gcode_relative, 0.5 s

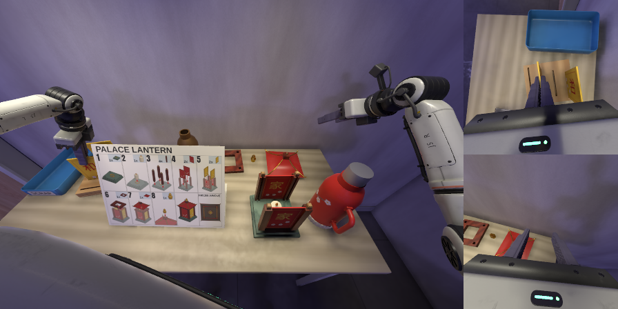R 743 -169 264, 64 31 -71, 43 -90 0, 60. L 354 704 137, -19 32 -93, 86 51 0, 3. Base. Camera 147 25 586, 67 22 -71, 31 -95 0

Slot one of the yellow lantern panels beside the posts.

T2 G91 G1 X1.0 Y0.0 Z93.3 A0.0 B-0.1 C-5.7 S0.0
